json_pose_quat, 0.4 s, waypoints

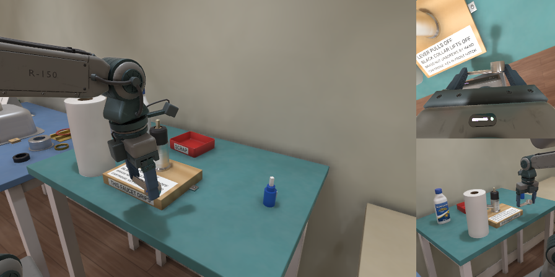R 357 -83 89, 12 0 -99, -18 -98 -2, 85. Camera 100 -495 385, 69 61 -38, 67 -75 1
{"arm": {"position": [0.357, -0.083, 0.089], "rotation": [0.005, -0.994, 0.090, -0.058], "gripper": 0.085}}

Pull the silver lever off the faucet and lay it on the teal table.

{"arm": {"position": [0.382, -0.115, 0.095], "rotation": [0.053, -0.940, 0.307, 0.140], "gripper": 0.075}}
